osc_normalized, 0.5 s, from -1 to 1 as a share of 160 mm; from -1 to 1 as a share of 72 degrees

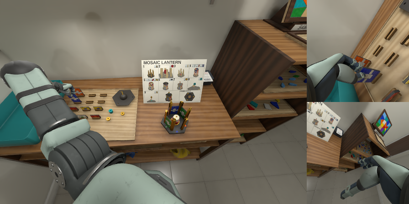R 404 -250 422, 1 0 -100, 100 0 1, 81, tips 13 -10 103, 18 89 104, 3 90 105, -11 90 102. L 240 771 102, -5 8 -100, -84 -55 0, 1, tips 13 -31 104, 20 -45 105, 5 -44 105, -8 -34 52. Base. Head 33 53. Camera 115 44 684, 51 33 -80, 55 -84 0

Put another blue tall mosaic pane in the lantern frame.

[0.002, -0.001, -0.001, 0.000, 0.000, 0.000, -1.00, 0.000, 0.000, 0.000, 0.000, 0.000, 0.000, 0.000, 0.000, 0.000, 0.000, 0.000, 0.000, 0.312, -0.566, 0.279, -0.015, 0.024, -0.386, 1.00, 0.000, 0.000, 0.000, 0.000, 0.000, 0.000, 0.002, 0.005, -0.006, 0.000, 0.000, -0.017, 0.000, 0.000, 0.000, 0.000, 0.000]
